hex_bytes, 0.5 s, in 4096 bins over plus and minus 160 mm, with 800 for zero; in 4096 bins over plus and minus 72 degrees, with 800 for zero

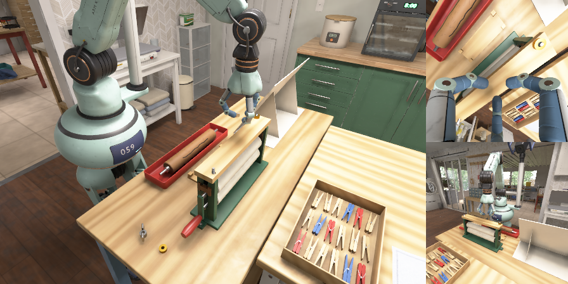R 93 362 628, 1 100 0, 96 -1 -29, 34, tips 0 -25 132, 22 13 133, -21 13 133. Base. Camera 598, 1 58 81, 100 -2 0

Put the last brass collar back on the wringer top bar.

2505DA7FA8007FF607C2B800800800800800800800800800800800800
